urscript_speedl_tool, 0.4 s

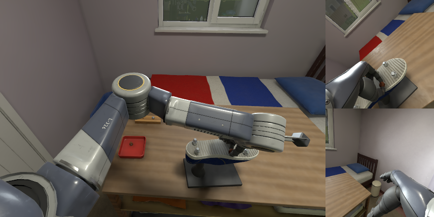R 564 263 -20, 15 79 60, 87 -39 30, 96, tips 15 -12 123, 21 106 124, 4 106 125, -13 107 122, -28 104 102. L 238 443 321, 0 100 0, -15 0 -99, 5, tips 14 -31 124, 16 -57 125, 6 -45 63, -10 -42 56, -22 -42 51. Base. Head 22 39. Camera 636, 0 63 78, 100 0 0

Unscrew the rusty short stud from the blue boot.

speedl(in_tool([0.000, 0.000, 0.000, 0.00, 0.00, 0.00]), a=5) # right
rq_move(0) # right
set_thumb([0.000, 0.000, 0.000]) # right
set_index([0.000, 0.000, 0.000]) # right
set_middle([0.000, 0.000, 0.000]) # right
set_ring([0.000, 0.000, 0.000]) # right
set_little([0.000, 0.000, 0.000]) # right
speedl(in_tool([-0.006, 0.002, 0.000, 0.00, 0.00, -1.99]), a=5) # left
rq_move(255) # left
set_thumb([0.001, 0.004, 0.001]) # left
set_index([-0.002, -0.006, 0.003]) # left
set_middle([0.000, 0.000, 0.000]) # left
set_ring([0.000, 0.000, 0.000]) # left
set_little([0.000, 0.000, 0.000]) # left
set_base([0.000, 0.000, 0.000])
set_head([0.00, 0.00])
